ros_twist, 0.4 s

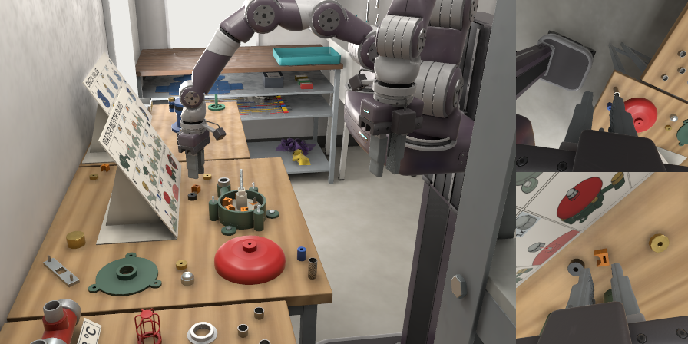R 544 -170 924, 0 0 -100, -48 -88 0, 24. L 205 355 1161, 1 0 -100, 97 24 1, 23. Base. Camera 520 1151 1545, -10 -90 -43, -99 12 -1

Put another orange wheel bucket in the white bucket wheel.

right_twist: {linear: {x: 0.000, y: 0.000, z: -0.066}, angular: {x: 0.00, y: 0.00, z: 0.00}}
right_gripper: {position: 0.027}
left_twist: {linear: {x: 0.000, y: 0.000, z: 0.000}, angular: {x: 0.00, y: 0.00, z: 0.00}}
left_gripper: {position: 0.023}
cmd_vel: {linear: {x: 0.000, y: 0.000}, angular: {z: 0.000}}
